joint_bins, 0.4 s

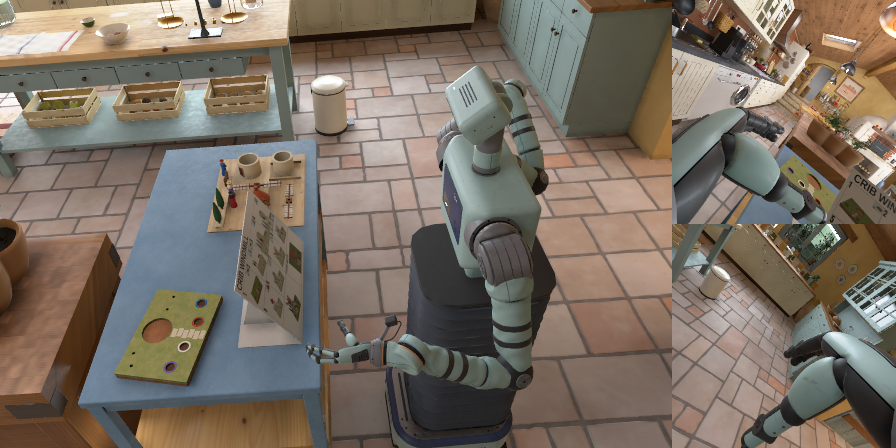R joints -53 -2 108 131 85 -103 51, -222 -570 1134, -2 -20 -98, -18 -96 20, 81, tips 13 -10 103, 18 89 104, 3 90 105. L joints -10 21 14 131 57 -42 80, 427 290 1119, 65 -76 -9, -76 -65 -2, 81, tips 13 10 103, 18 -89 104, 3 -89 105. Torso joints 355. Base. Camera 385 992 2134, 0 -73 -68, -100 6 -6

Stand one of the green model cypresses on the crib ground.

128 128 128 129 128 128 129 255 128 128 128 128 128 128 128 128 128 128 128 128 127 129 128 128 255 128 128 128 128 128 128 128 128 128 128 148 110 174
